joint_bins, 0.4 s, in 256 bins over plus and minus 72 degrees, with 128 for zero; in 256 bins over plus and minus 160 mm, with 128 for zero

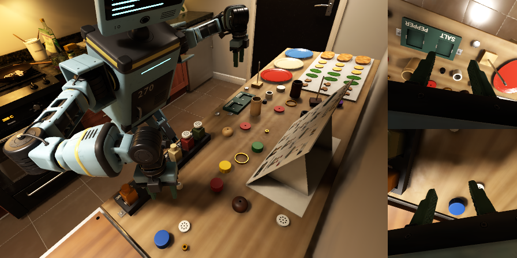R joints 111 61 -84 100 -92 92 -88, 507 -356 938, 0 1 -100, 80 60 1, 53. L joints 128 83 -80 130 -76 105 -126, 345 378 1043, 1 1 -100, -9 100 1, 55. Torso joints 412. Base. Camera 844 -543 1479, -53 56 -64, 78 62 -10

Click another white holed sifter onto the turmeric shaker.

122 113 127 97 123 121 150 130 128 128 128 128 128 128 128 127 128 128 128 128
